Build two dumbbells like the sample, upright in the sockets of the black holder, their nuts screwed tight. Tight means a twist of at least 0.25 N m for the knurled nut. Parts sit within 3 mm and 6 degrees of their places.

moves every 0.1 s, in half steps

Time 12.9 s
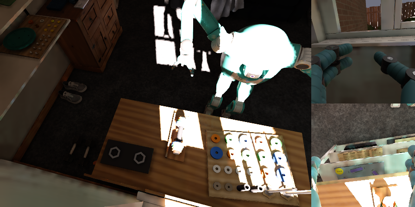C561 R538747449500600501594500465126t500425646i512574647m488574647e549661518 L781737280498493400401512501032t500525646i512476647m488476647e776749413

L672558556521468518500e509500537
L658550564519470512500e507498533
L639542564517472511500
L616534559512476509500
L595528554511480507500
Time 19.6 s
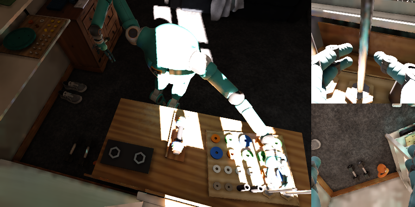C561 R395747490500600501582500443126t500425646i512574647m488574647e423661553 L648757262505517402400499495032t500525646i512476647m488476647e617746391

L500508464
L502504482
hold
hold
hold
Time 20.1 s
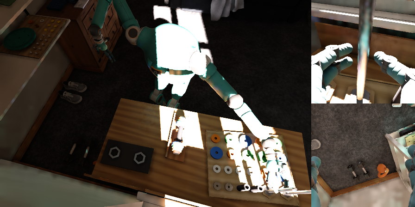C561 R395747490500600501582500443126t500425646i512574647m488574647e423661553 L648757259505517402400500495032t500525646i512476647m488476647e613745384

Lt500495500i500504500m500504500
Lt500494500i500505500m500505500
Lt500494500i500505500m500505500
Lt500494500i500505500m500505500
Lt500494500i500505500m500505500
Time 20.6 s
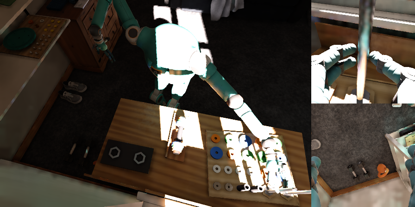C561 R395747490500600501582500443126t500425646i512574647m488574647e423661554 L648757259505517402400500495017t500517646i512482647m488482647e613745384

Lt500494500i500505500m500505500
Lt500494500i500505500m500505500
Lt500499500i500505500m500501500
Lt500497499i500501499m500502499
Lt500490495i500506497m500508497
Lt500481491i500512495m500514495
Lt500477488i500516493m500518492
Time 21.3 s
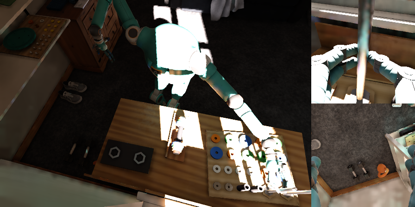C561 R395747490500600501582500443126t500425646i512574647m488574647e423661554 L648757259505517402400500495009t500513645i512487646m488485647e613745384

hold
Lt500479489
Lm500517493
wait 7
L500484500
L501464502
L499432503
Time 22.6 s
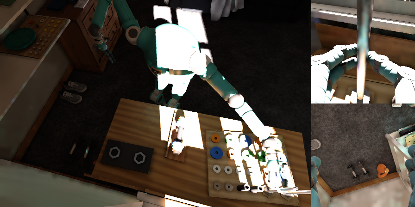C561 R396747490500600501582500443126t500425646i512574647m488574647e423661553 L648756259505518402400500495008t500512645i512487646m488486647e615743385

L493410505
L482398508500504500500
L467398516500506500500
L452404521498508501500
L440414527498510501500
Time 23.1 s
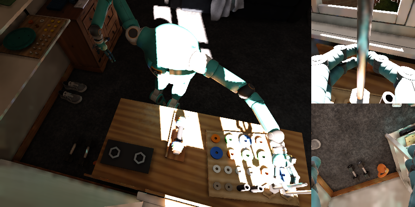C561 R396747490500600501582500443126t500425646i512574647m488574647e423661554 L641730262501518402400500499008t500512645i512487646m488486647e627728394

L429422533498514501500e525472536
L421432536501516502500e519480531
L416442538501516502500e514490527
L415450540498516501500e510498524
L411456542498516501500e507502521
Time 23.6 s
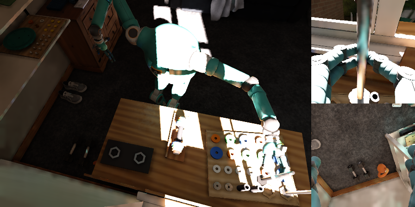C561 R395747490500600501582500443126t500425646i512574647m488574647e423661554 L619713272487517402401500513008t500512645i512487646m488486647e632724402

L408460541500518500500e505500515
L406460539500518500500e503498508
L405466537500518500500e503494503
L404468536500518500500e501494497
L402474536500516500500e497500491
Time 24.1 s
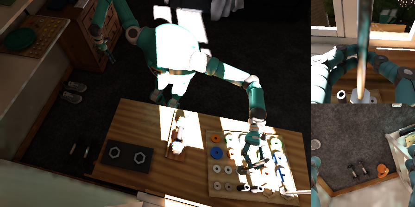C561 R396747490501600501582500443126t500425646i512574647m488574647e423661553 L596705282473518405404500527008t500512645i512487646m488486647e633723403

L402474536499516503500e496498489
L400480535501518502500
L399484533500518500500
L399488531500518500500
L399492531500516500500e489492470
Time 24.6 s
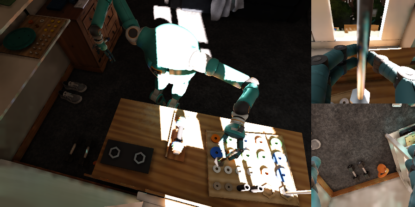C561 R395747490500600501582500443126t500425646i512574647m488574647e423661554 L566699293458518411410500543008t500512645i512487646m488486647e631723398

L396498530500516500500e489492468
L397504527500518500500e486494465
L397508525500518500500e479490457
L396512524500516500500t500480490m500518492e478488455
L395516522500516500500e475486452
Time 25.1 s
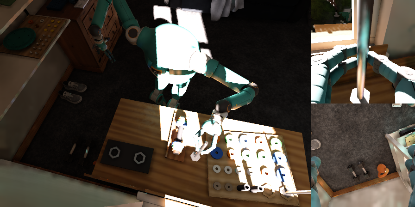C561 R396747490500600501582500443126t500425646i512574647m488574647e423661553 L537701300445518419417500556008t500512645i512487646m488486646e626721387

L397520519500518500500e470486449
L398524519500518500500e468488450
L398526517498518501500e461488448
L398528517500518500500e456490446
L399532514500518500500e447506446
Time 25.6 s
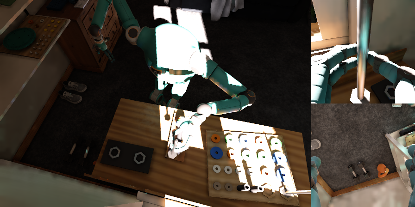C561 R395747490500600501582500443126t500425646i512574647m488574647e423661553 L508708305432518429427500569008t500512645i512487646m488486646e616718373

L400534512501516502500e439522447
L400534510501516502500e432534450
L401540509500518500500e430542457
L401540509500518500500e425546462
L400542510500518500500e423546468
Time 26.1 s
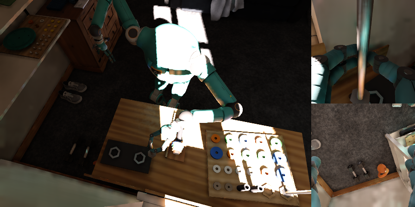C561 R395747490500600501582500443126t500425646i512574647m488574647e423661553 L484718307423517439438500578008t500512645i512487646m488486646e597728360

L401542507500518500500e421542473
L400544505500516500500e420538477
L402546505500516500500
L404546504500514500500
L405548506500512500500
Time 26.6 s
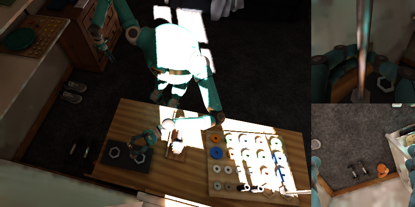C561 R395747490500600501582500443126t500425646i512574647m488574647e423661553 L454732309414518452451500587008t500512645i512487646m488486646e575738354

L405548506500510500500
L410544504
L421538504500502500500e424522506
L440528504
L461518503
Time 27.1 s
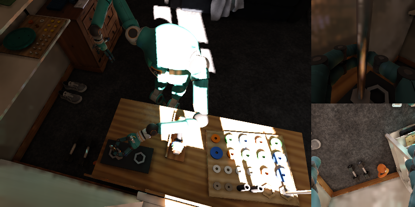C561 R395747490500600501582500443126t500425646i512574647m488574647e423661554 L431743310412517456455500589008t500512645i512487646m488486646e554744355

L482510502
hold
L500496500
hold
hold
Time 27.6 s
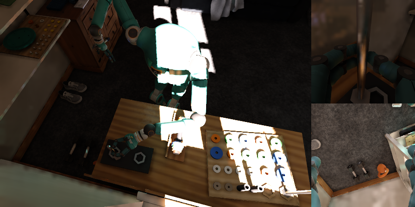C561 R395747490500600501582500443126t500425646i512574647m488574647e423661554 L429744310412518456455500589008t500512645i512487646m488486646e552746355

hold
L491504510500502500500
L481510519
L474516528501502502500
L471518531501504502500
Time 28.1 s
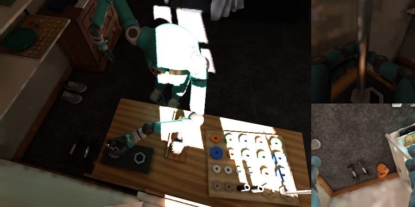C561 R395747490500600501582500443126t500425646i512574647m488574647e423661554 L425746313411517457456500590008t500512645i512487646m488486646e549748357

L474516528500504500500
L481512519
L489516512
L496518506
L499510503
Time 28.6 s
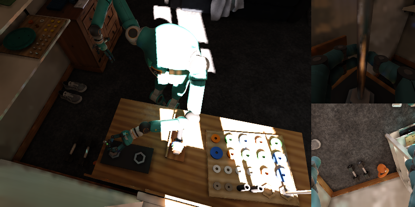C561 R395747490500600501582500443126t500425646i512574647m488574647e423661554 L421751318411518458458500591008t500512645i512487646m488486646e545752361

hold
hold
hold
L501498497
hold
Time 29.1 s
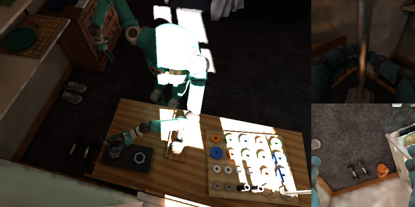C561 R395747490500600501582500443126t500425646i512574647m488574647e423661554 L421752318411517458458500591008t500512645i512487646m488486646e545753361

L502500499
L501502502
L500504500
L500504500
hold
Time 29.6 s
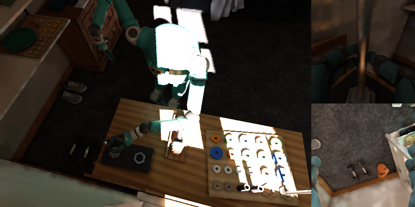C561 R395747490500600501582500443126t500425646i512574647m488574647e423661554 L421753317411517458458500591008t500512645i512487646m488486646e545753361

L501502502
L501504502
L500504500
L500502500
L501502502
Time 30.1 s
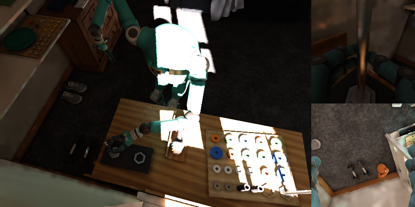C561 R395747490500600501582500443126t500425646i512574647m488574647e423661554 L421755317411517458458500591008t500512645i512487646m488486646e544754362

L501504502
L500504500
L502506499
L500498500500500500500
L500498500
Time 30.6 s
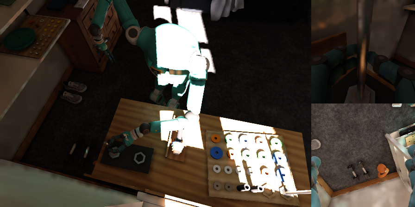C561 R395747490500600501582500443126t500425646i512574647m488574647e423661554 L421755318411517458458500591008t500512645i512487646m488486646e544754362

Lt500481491i500516493m500518492
hold
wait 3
Le505488490
Le507474478
Le509468476
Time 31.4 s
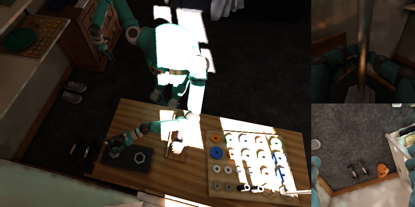C561 R395747490500600501582500443126t500425646i512574647m488574647e423661553 L421755318411517458458500591008t500512645i512488646m488486646e545751360

Le507466477
Le507464477
Le505464477
Le504468480
hold
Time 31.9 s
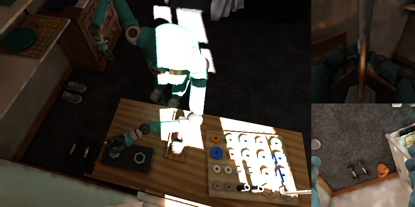C561 R395747490501600501582500443126t500425646i512574647m488574647e423661553 L421755318411517458458500591008t500512645i512488646m488486646e547743354

hold
hold
L500500500t500487495i500510496m500512495
Lt500497499i500503499m500503499
Lt500501500i500499500m500499500
Lt500502499i500498500m500498500
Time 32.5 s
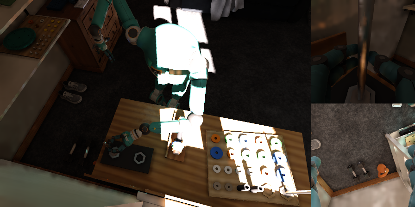C561 R395747490500600501582500443126t500425646i512574647m488574647e423661554 L421755318411517459458500591011t500514646i512487646m488485646e547742354

Lt500503499i500496500m500497500
Lt500505500i500495500m500495500
Lt500515500i500486500m500487500
Lt500525499i500479500m500480500
Lt500523499i500478500m500478500
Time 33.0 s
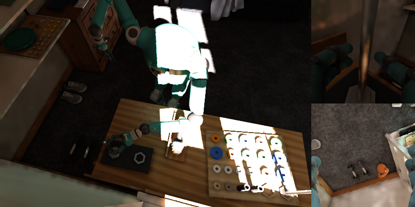C561 R395747490500600501582500443126t500425646i512574647m488574647e423661553 L421755317411517458458500591040t500530646i512473646m488473647e547742354

Lt500513500m500485500
hold
hold
Lm500499500
Le499506504
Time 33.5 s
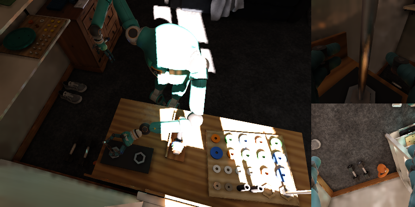C561 R395747490500600501582500443126t500425646i512574647m488574647e423661553 L421755317411517458458500591068t500543646i512459646m488458647e547742354

L505496502e506510504
L520488510e522510503
L541478515499500498500e542504500
L566464519497498497500
L585462519494496496500
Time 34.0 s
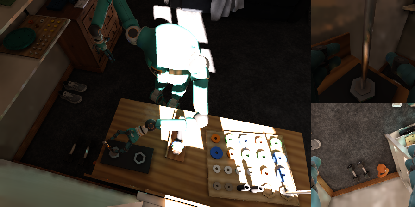C561 R395747490500600500582500443126t500425646i512574647m488574647e423661554 L429750321411518458457501590068t500543646i512458646m488458647e556743354

L598472513490494489500
L601482505485490482500e588458492
L597492500481486477500e576454494
L589500499481486475500e564454497
L583502496482488472500
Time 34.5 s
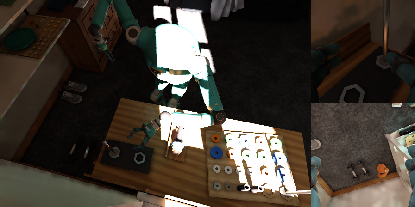C561 R395747490501600501582500443126t500425646i512574647m488574647e423661554 L458746322421527445450524583068t500543646i512458646m488458647e577733353

L583502494483488470500
L583500494482488468500
L581500495484490467500
L581500495486490467500e540436505
L581500495488492466500e537432508
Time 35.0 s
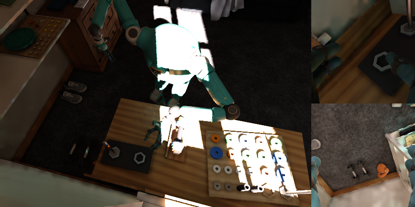C561 R395747490500600500582500443126t500425646i512574647m488574647e423661554 L481747321437539433454551573068t500543646i512458646m488458647e591718354

L581498495490492465500e538432512
L581496495489494463500
L581494495491496463500
L581496495496496463500
L579494496496496463500
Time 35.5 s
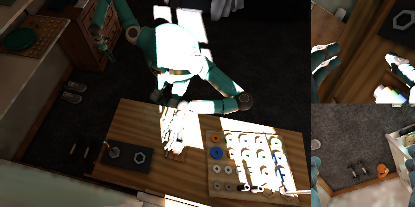C561 R395747490501600501582500443126t500425646i512574647m488574647e423661553 L504746319456552427472569566068t500543646i512458646m488458647e601699359

L579492496498498463500
L581490495499500462500
L580490493499500462500
L580494493502502463500
L581498495505502465500
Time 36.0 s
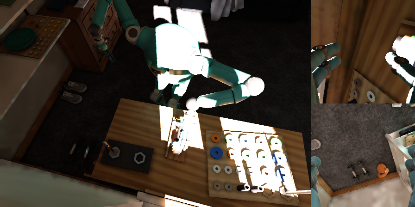C561 R395747490500600501582500443126t500425646i512574647m488574647e423661553 L527744318476564427498575566068t500543646i512458646m488458647e609681369

L581500495506502464500
L581506495508504463500
L580512493508506463500
L580516493511506464500
L578520494513506466500e504476524
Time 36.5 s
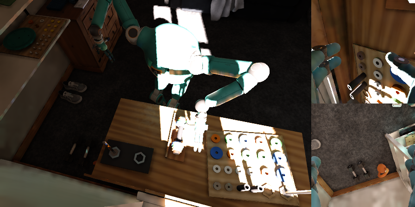C561 R395747490500600501582500443126t500425646i512574647m488574647e423661553 L550747317497574433525565571068t500543646i512458646m488458647e611667380

L576524494514508468500
L576528493514508468500
L576532493517508469500
L575534495519510470500
L573536496521510469500
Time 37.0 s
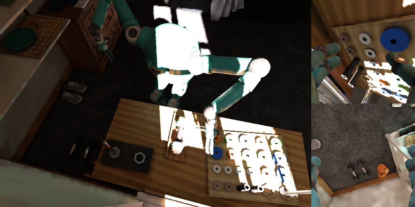C561 R395747490500600501582500443126t500425646i512574647m488574647e423661554 L571755315514582445548542577068t500543646i512458646m488458647e611663383

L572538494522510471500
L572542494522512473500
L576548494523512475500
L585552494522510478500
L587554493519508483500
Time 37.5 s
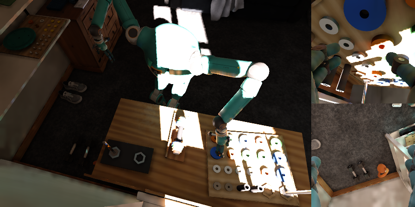C561 R395747490500600501582500443126t500425646i512574647m488574647e423661554 L590767314529587460562516577068t500543646i512458646m488458647e610666379

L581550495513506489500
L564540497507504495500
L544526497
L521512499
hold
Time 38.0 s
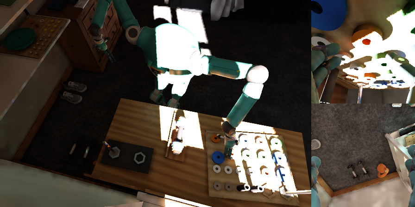C561 R395747490500600501582500443126t500425646i512574647m488574647e423661554 L605776313531588464565508576068t500543646i512458646m488458647e610669377

hold
L503508501
L505520502
L508532499
L507538495
L506532494
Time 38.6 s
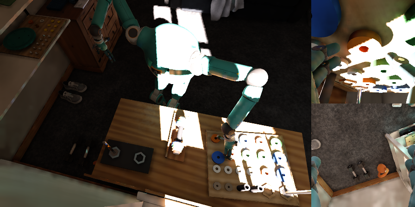C561 R395747490500600501582500443126t500425646i512574647m488574647e423661553 L607782313531588464565508576068t500543646i512458646m488458647e611674375

L502524495
L501512497
hold
hold
hold
L500502500
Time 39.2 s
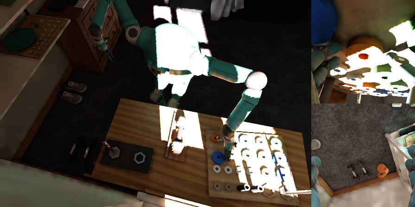C561 R395747490500600501582500443126t500425646i512574647m488574647e423661553 L607786312532588464565508576068t500543646i512458646m488458647e611676374

L500504500
L502506499
L502506499
L500500500
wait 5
L500498500
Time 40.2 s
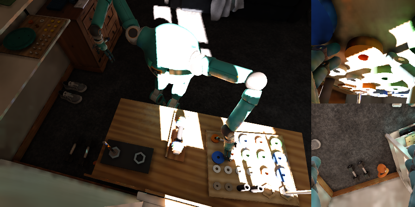C561 R395747490500600501582500443126t500425646i512574647m488574647e423661553 L607786312532588464565507576068t500543646i512458646m488458647e611677374

Lt500499500
L500498500
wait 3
Lt500492500i500508500m500508500
Lt500488500i500512500m500512500
Lt500488500i500512500m500512500
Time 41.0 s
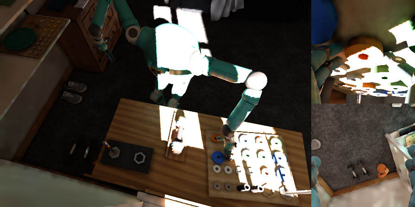C561 R395747490500600501582500443126t500425646i512574647m488574647e423661553 L607786312531588464565508576055t500537646i512464646m488464647e611676374

Lt500498499i500501500m500501499
Lt500492498i500505499m500504499
Lt500482495i500513497m500510497
Lt500476493i500518496m500516497
Lt500479493i500519495m500512497
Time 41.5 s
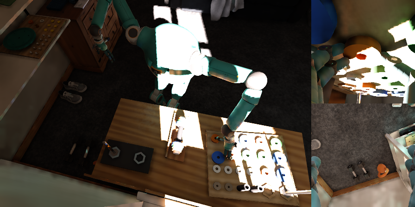C561 R395747490500600501582500443126t500425646i512574647m488574647e423661553 L607786312531588464565508576044t500531645i512467646m488472645e611676374

Lt500475492i500524494m500516496
Lm500517496
hold
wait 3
L500490500
L497470499
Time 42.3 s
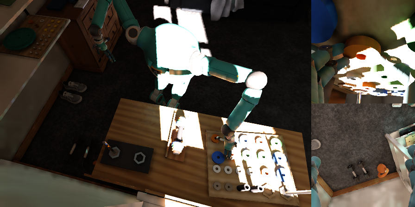C561 R396747490500600501582500443126t500425646i512574647m488574647e423661553 L607784312531588464565508576044t500530645i512467646m488472646e611676374

L481450494
L452436491499502498500
L427436485500508500500
L415446481500512500500
L406454480500516500500
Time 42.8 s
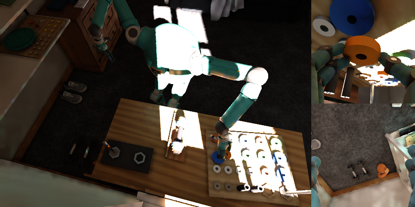C561 R395747490500600501582500443126t500425646i512574647m488574647e423661553 L590769309529588462570507571044t500530645i512467646m488472646e610671376

L402460479500522500500
L400464480500526500500
L402464481498526501500
L403464483498526501500
L401466484498526501500
